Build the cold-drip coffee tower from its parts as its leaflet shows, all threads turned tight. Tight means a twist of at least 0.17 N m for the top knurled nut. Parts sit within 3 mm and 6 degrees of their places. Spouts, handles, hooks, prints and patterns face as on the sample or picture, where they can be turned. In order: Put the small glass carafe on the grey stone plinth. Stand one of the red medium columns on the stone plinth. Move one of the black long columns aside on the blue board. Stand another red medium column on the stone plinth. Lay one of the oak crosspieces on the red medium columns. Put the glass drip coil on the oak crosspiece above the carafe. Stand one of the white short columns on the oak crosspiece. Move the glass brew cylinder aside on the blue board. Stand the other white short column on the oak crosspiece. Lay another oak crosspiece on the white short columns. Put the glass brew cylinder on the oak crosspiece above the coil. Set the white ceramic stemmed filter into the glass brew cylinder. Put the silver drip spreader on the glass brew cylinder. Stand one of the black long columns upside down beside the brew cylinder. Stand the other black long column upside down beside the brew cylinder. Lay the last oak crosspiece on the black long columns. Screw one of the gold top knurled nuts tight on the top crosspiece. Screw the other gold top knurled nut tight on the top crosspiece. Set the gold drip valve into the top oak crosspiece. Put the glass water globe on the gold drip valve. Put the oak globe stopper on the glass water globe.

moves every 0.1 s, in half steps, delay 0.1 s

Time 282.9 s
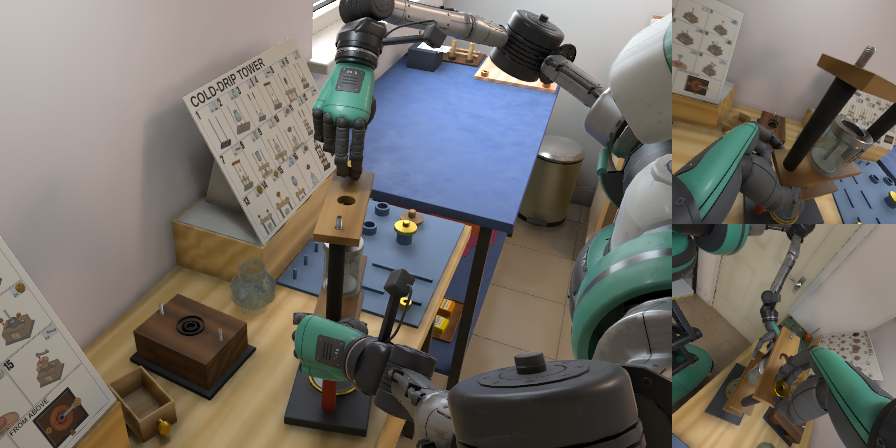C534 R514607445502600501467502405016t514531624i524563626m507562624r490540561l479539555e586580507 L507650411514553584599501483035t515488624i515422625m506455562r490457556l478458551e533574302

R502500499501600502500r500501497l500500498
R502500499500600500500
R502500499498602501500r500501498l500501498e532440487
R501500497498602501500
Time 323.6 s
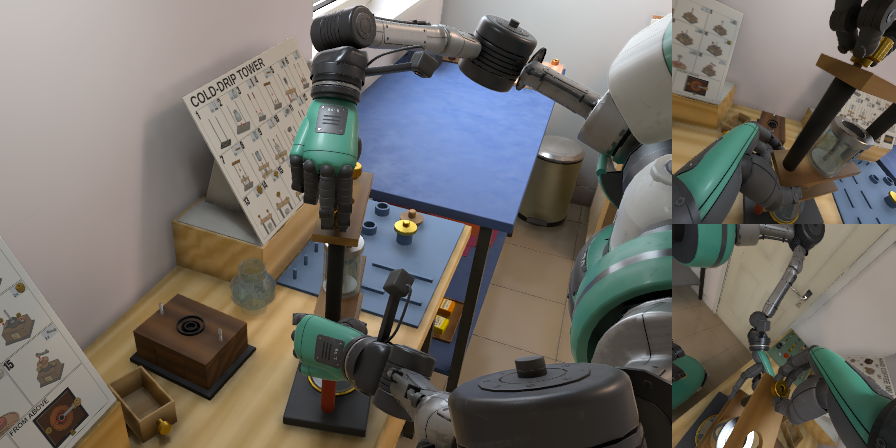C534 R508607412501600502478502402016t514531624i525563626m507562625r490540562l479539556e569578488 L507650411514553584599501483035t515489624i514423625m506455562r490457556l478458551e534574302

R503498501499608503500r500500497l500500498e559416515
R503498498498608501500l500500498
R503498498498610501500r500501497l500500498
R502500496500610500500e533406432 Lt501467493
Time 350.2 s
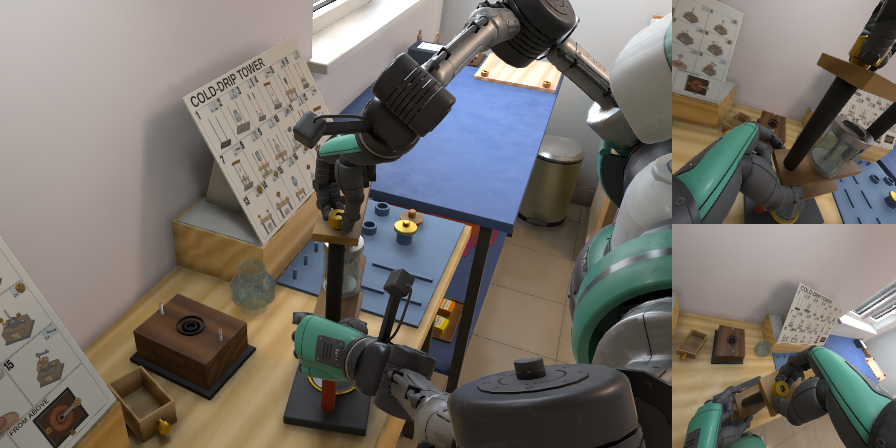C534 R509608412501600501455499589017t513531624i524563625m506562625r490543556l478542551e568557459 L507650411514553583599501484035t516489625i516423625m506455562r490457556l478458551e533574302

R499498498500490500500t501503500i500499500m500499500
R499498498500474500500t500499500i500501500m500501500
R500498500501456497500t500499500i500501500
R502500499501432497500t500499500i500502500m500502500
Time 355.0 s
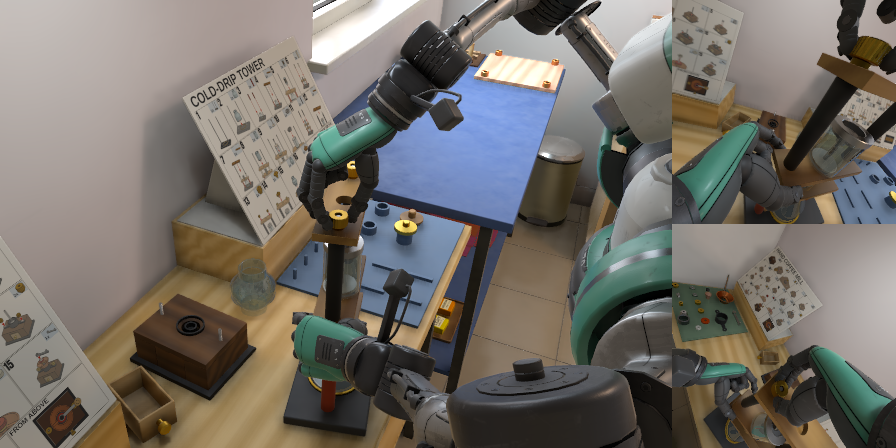C534 R508608413501600501401501489017t513531624i524562625m506562625r490542556l478542551e583553486 L507650411514553583599501483035t516489625i516423625m506455562r490457556l478458551e533574302

R501498497502582499500i498492497
R501498497502582499500
R500500500500486500500t507516495r499500500e501504513
hold
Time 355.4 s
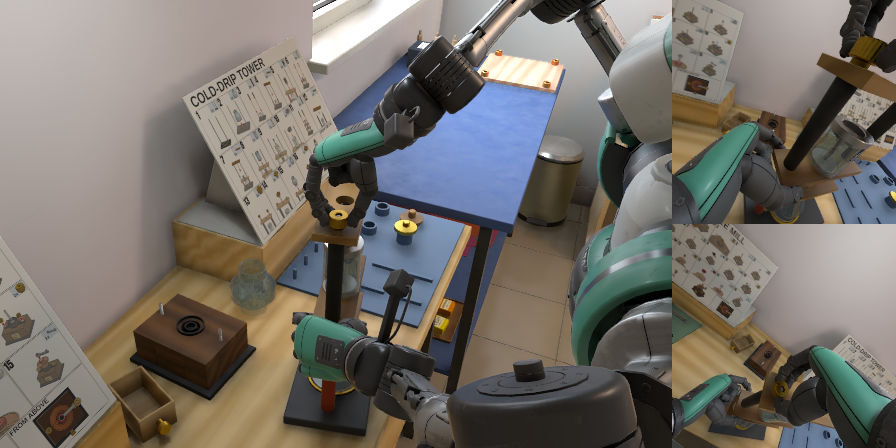C534 R508608413501600501408500540016t512531624i524562625m505561624r490543556l478542551e582546471 L507650411514553584599501483035t516489625i516423625m506455562r490457556l478458551e533574302

hold
Ri498491497m501498499
L499500498
R499498498
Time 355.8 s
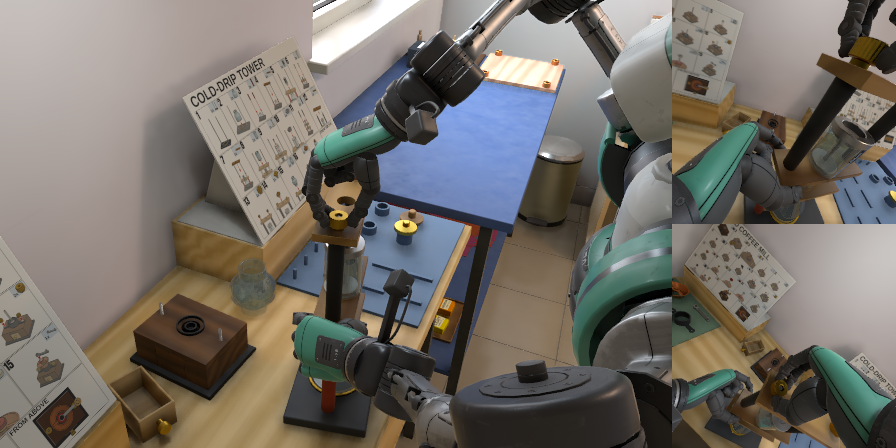C534 R509608413500600501402500519016t516531624i524563625m506560624r490543556l478542551e583547477 L507650411514553583599501483035t516489625i516422625m506455562r490457556l478458551e534574302

Rt502511497i499493498
R498498497499498498500t500502500i500498500m500499500
R497498495499494498500t500499500i500501500m500501500
R498498497500490500500t500499500i500502500
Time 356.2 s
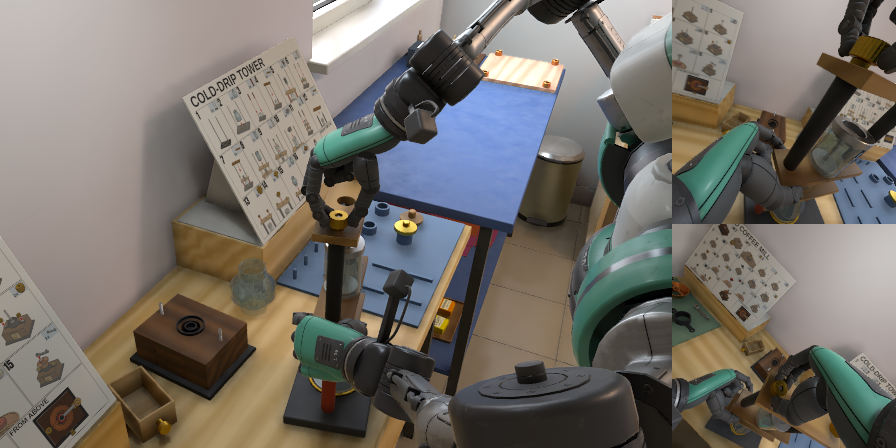C534 R509608413501600501402501518018t515529624i525563625m506560624r490543556l478542551e583547477 L507650411514553583599501483035t516489625i516423625m506455562r490457556l478458551e534575302

R499498498500484500500t501499500i500503500m500502500
R500498500500472500500t501499500i500503500m500502500
R500500500499456498500t501498500i500503500m500503500
R500500500499436498500t501498499
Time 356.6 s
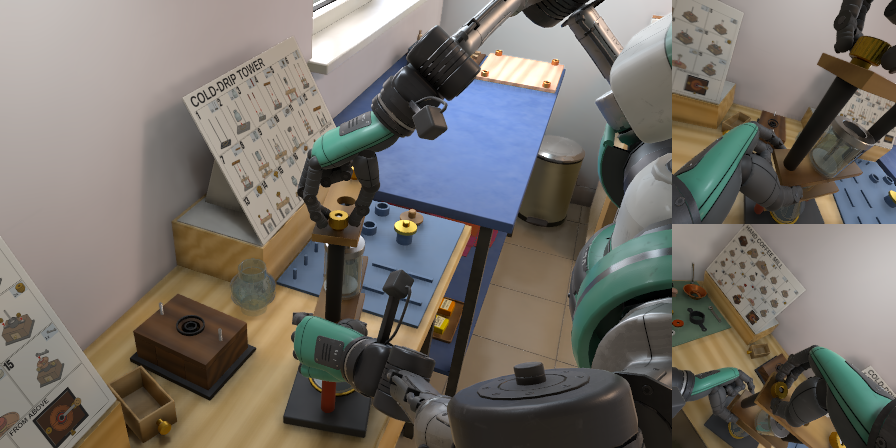C534 R508608412501600501400501502023t516527624i524566625m506563624r490543556l478542551e583549480 L507650411514553583599501483035t516489625i516423625m506455562r490457556l478458551e533575302

R501500502500420500500t500499499m500503500r500499501l500499501e492556559
R499500503498412501500t499499500m500503501r500499502
R499500503498416501500i499501500m500503501r500498506l501498505
R497500502498428501500r500499504l501499503
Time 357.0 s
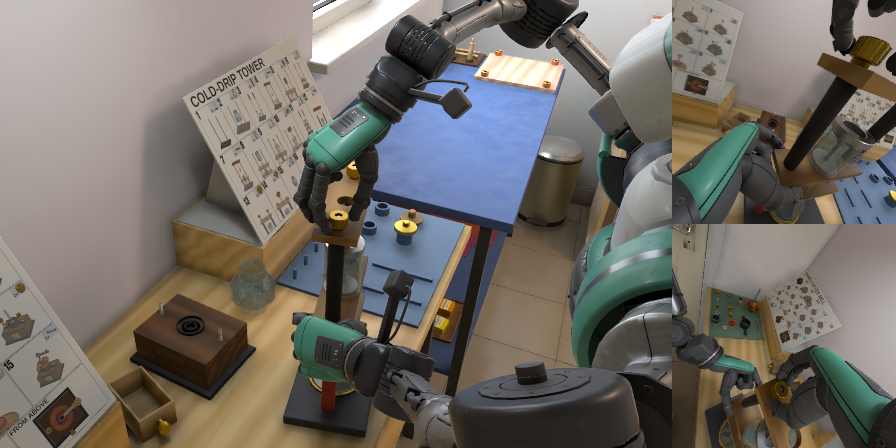C534 R508608412502600501415502448027t515525624i524568625m506566625r490542557l478541552e581560491 L507650411514553583599501483035t516489625i516423625m506455562r490457556l478458551e534575302

R498500501500446500500m500502500l501499505e480544510
R500500500500470500500r501498503l501499504
Rl501499504
Rr500499503l500500502
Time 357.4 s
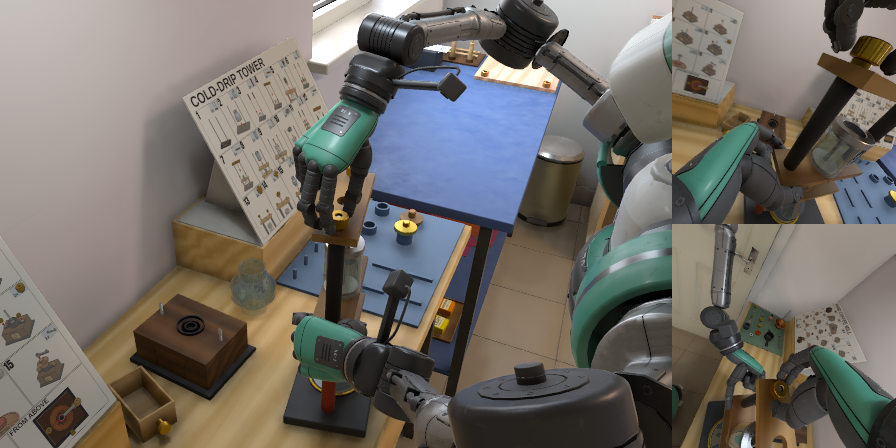C534 R508608412501600501436501423029t515525624i524569625m506569625r490539563l479539558e577570494 L507650411514553583599501483035t516489625i516423625m506455562r490457556l478458551e534575302

Rl500500501
R500500500500502500500t500504500i500496500m500497500r500501502
R502500499500504500500i500495500m500496500r500501502
R503498501500506500500t500504500i500495500m500496500
R503498501500508500500t500504500i500495500m500496500
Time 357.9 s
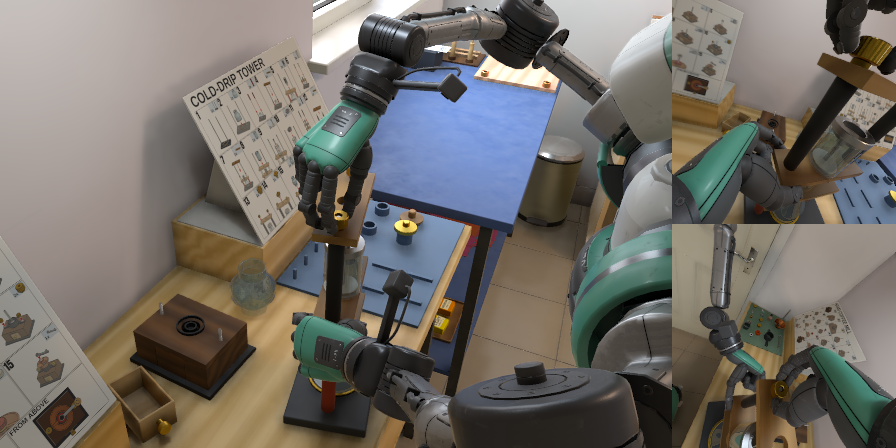C534 R508608412501600501434501424023t515528624i524565625m506566625r490540566l479539559e577570494 L507650411514553583599501483035t516489625i516423625m506455562r490457556l478458551e534575302

R503500501500508500500t500504500i500495500m500496500
R500500500500508500500t500499500i500500499m500496500
R500500500500508500500i500500499m500496500
R500500500500512500500t501508498i499494498m500498499r500500499
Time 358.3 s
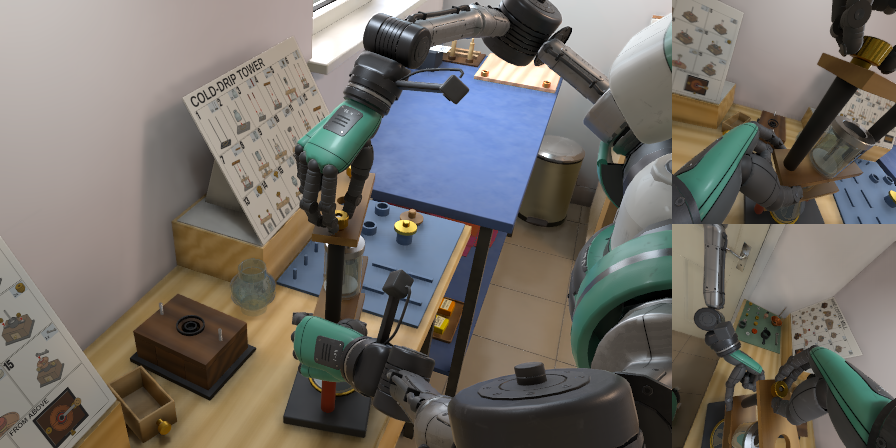C534 R508608412501600501430501428019t515529624i524564625m506562625r490540566l479539559e578568494 L507650411514553583599501483035t516489625i516423625m506455562r490457556l478458551e534575302

R503498501500518500500t502517495i499489498m500495497r500500497l500500498
R503498501500528500500t502517495m500494497l501500497e514470492
R503498501500534500500t503518495i498490497m500492497r500500497
R502500499500536500500t504519494i498489496m499492496r500500497l501501497
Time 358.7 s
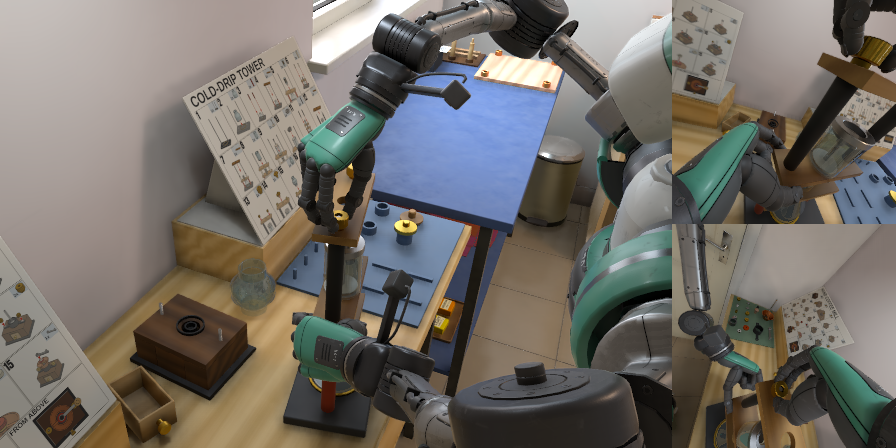C534 R508608412502600501420502440016t513531624i525562626m506561625r490540564l479539557e579565493 L507650411514553583599501483035t516489625i516423625m506455562r490457556l478458551e534575302

R500500500500536500500t506520493m499490495r500500497
R501498502500536500500t508523492i497488496m499489495r500500497l500500498
R501498502502536499500t509526491i497487496m500488495r500500497l500500498e510464475
R502498499502536499500i496486495m500489495l500500498
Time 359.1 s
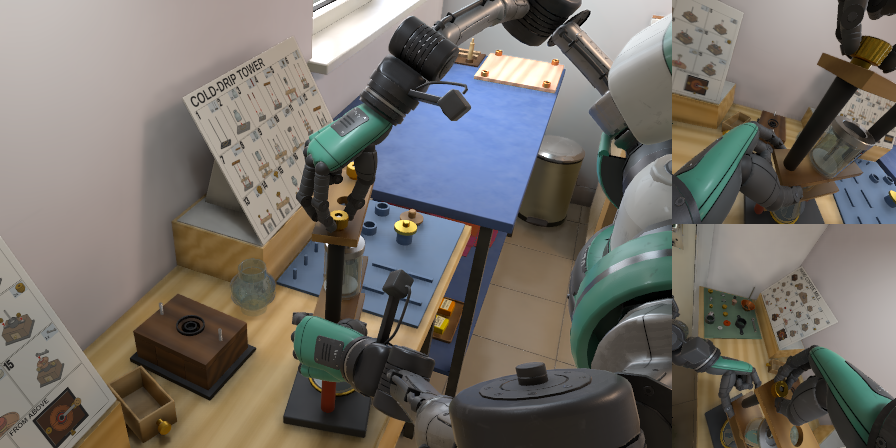C534 R508608412501600500407501463014t511532624i525561625m506560624r490540560l479540554e582559490 L507650411514553583599501483035t516489625i516423625m506455562r490457556l478458551e534575302

R502498499501538502500t510525490r500501498l500501498
R502498499501538502500
R500498500500534500500
R500498500500524500500t512525490i497485494r499501499l500501499
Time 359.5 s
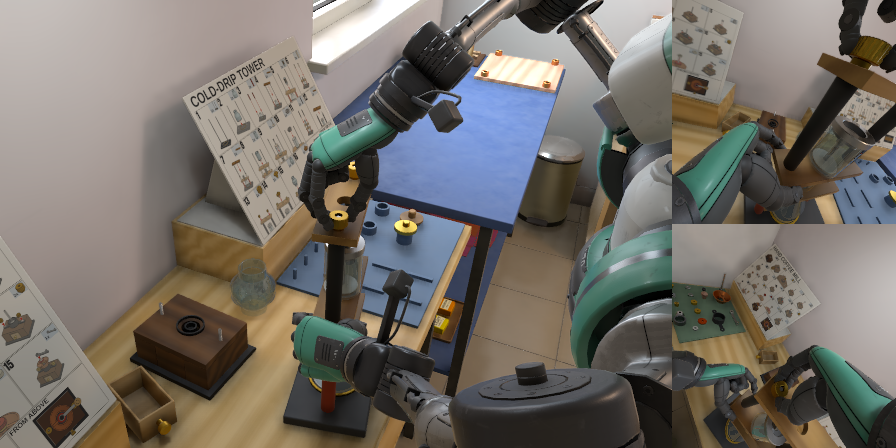C534 R509608412501600501401501488014t510532623i524561626m506560624r491541558l479541552e583552485 L507650411514553583599501483035t516489625i516423625m506455562r490457556l478458551e534575302

R500498500500518500500
R500498500502514499500
R500498500502512499500t513525490r500501499
R500498500500512500500
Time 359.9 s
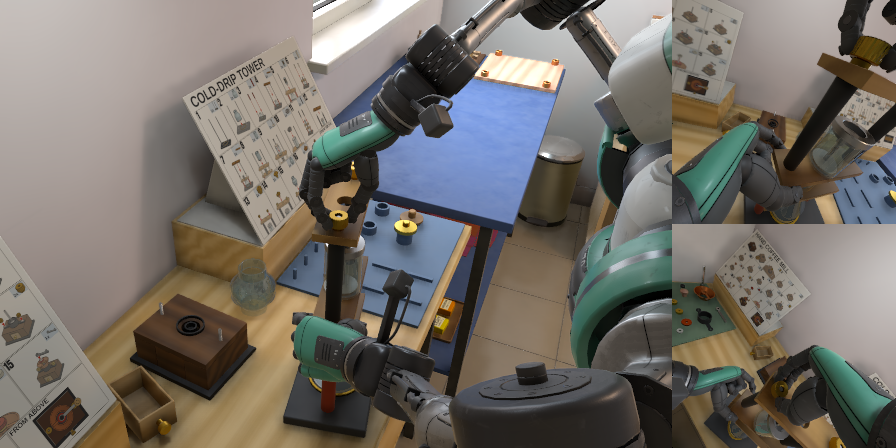C534 R508608412501600501400501500014t510532623i525561625m506560624r490541557l478541551e583550482 L507650411514553583599501483035t516489625i516423625m506455562r490457556l478458551e534575302

R500498500500514500500t514526490r500502499
R502498499500514500500e504486483
R502498499500512500500
R502498499500512500500t515526490i496484494m500490496
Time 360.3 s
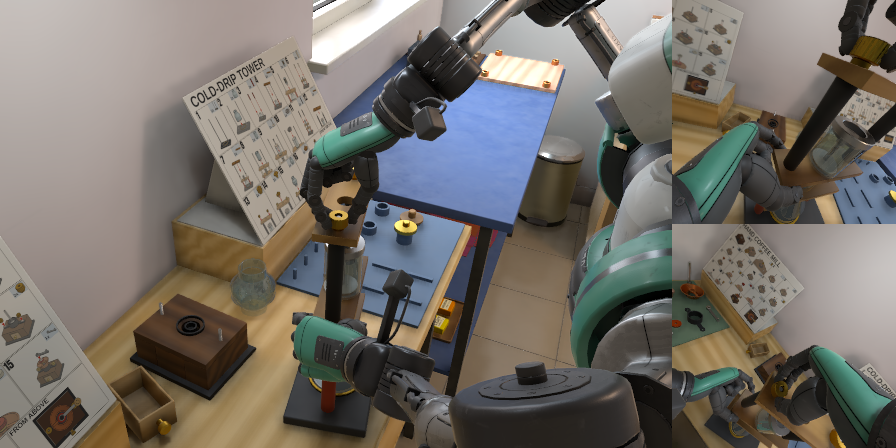C534 R508608412501600501400501509014t511532624i525561625m506560624r490543556l478541551e583549479 L507650411514553583599501483035t516489625i516423625m506455562r490457556l478458551e534575302

R500498500500514500500
R499498498500514500500
R501498497500516500500
R501498497500524500500
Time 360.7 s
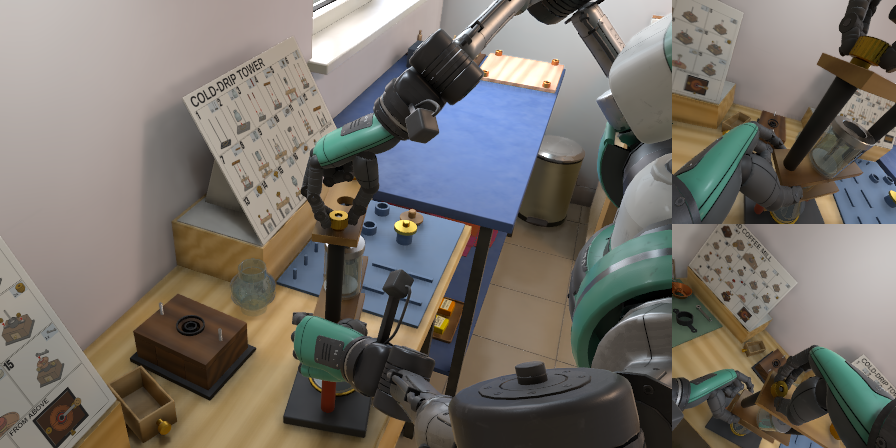C534 R509608413501600501402501518014t511532624i525561625m506560625r490543556l478541551e583547477 L507650411514553583599501483035t516489625i516423625m506455562r490457556l478458551e534575302

R501500497500530500500t516526489
R501498497502526499500
R499498498502518499500
R499500498500514500500
